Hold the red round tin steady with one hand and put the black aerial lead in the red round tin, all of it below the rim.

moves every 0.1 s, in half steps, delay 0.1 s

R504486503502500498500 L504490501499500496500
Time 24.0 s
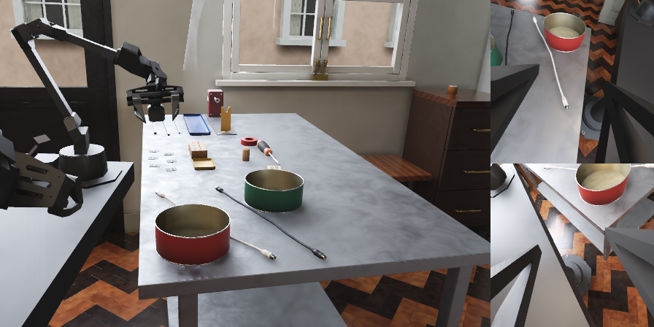C519 R432566390515564575598500480066 L446564517529545416405501468066

R505488505503498494500 L506492499503502494500
R509490507502494488500 L508496497507506493497
R520494515498486475500 L517502496516514488500
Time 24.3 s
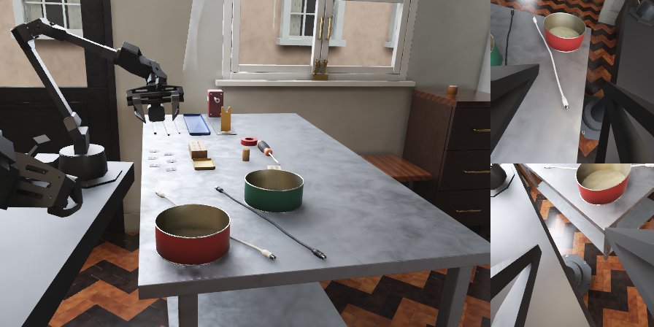C519 R432566390515565575598500480066 L446564517529545416405502468066

R531498523495476463495 L527508492525524479497
R543500535491464448500 L538514489536534473500
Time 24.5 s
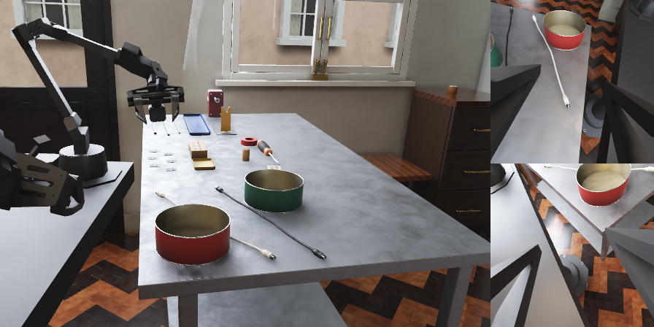C519 R433567390516565575598496483066 L446565517528548417405504470063

R556500543489454438497 L549520485545544466496
R566502548486448429500 L555522484550552461500
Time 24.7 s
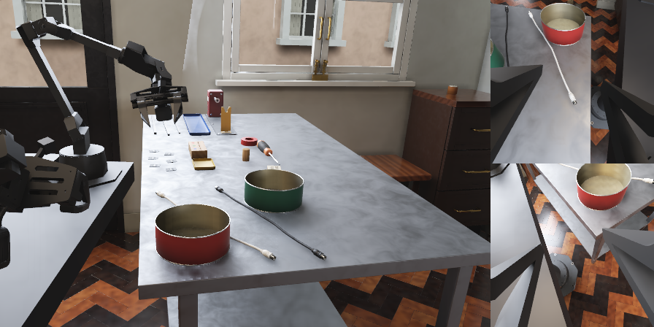C519 R435568392517565574598483493061 L449566516524553419403511479060

R572504549485446425500 L561524483552558459497
R578504550483446425500 L563526483551562457500
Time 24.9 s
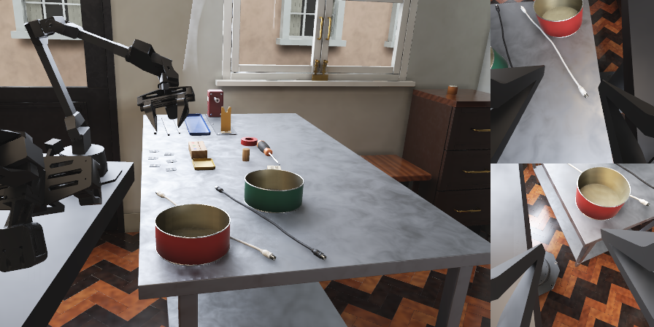C519 R439570396517566573593464510058 L452569515518562424403522495056

R582506550483444425495 L565528481551564457496
R584506551481444424500 L567528482549566457500
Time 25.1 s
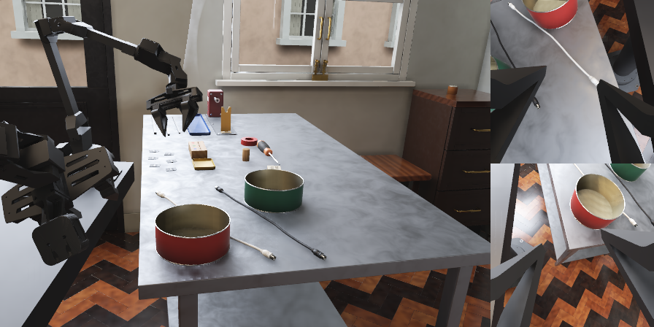C519 R445572399519566573580447527058 L457572514513571431406532515053

R584506549481444424497 L570528480549568457497
R586504551481444424500 L570526480547570456500
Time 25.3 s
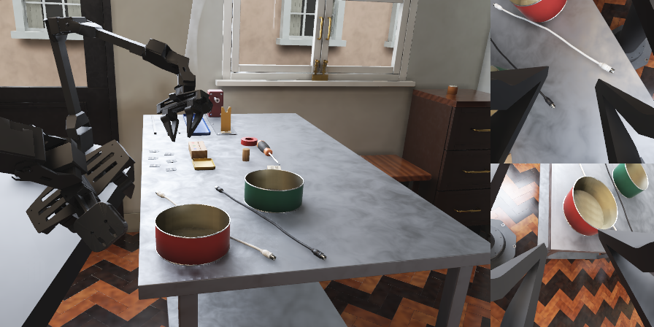C519 R450574403520567572561435544053 L461576513509579439415538536049

R586506551481442424500 L568524480545570458497
R585506553479442424500 L566522479542572460500
